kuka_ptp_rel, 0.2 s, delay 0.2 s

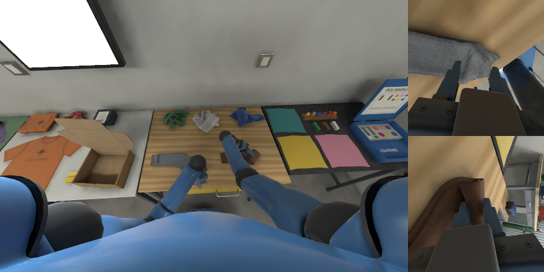R joints -10 25 49 -49 -105 35, 496 -306 840, -27 -80 -54, -26 -48 84, 26. L joints -35 -5 108 0 -103 -16, 343 28 841, 0 0 -100, -78 -63 0, 50. Torso joints 728. Base. Head 0 56. Camera 101 0 1642, 56 0 -83, 0 -100 0

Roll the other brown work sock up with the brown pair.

R: PTP_REL {A1 -0.17, A2 -1.92, A3 8.21, A4 3.17, A5 -0.96, A6 -2.37}
